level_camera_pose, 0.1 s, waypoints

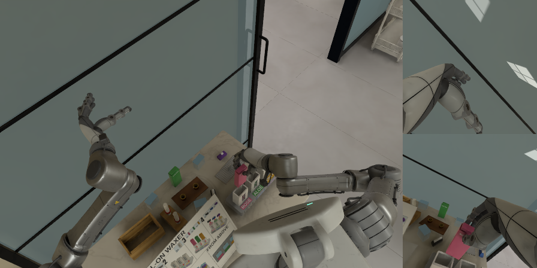R 65 1163 632, -30 95 6, -63 -25 74, 21, tips 15 31 134, 26 69 135, 7 68 135, -11 47 60. L -327 710 617, 34 8 94, 94 1 -34, 104, tips 9 10 133, 25 -112 135, 7 -113 135, -11 -113 131. Base. Camera 1438, -7 82 57, 100 8 0
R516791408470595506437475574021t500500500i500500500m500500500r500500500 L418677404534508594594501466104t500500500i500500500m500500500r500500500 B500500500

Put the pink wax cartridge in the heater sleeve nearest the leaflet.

R516792403469595502430476567007t501513496i499493498m500494498
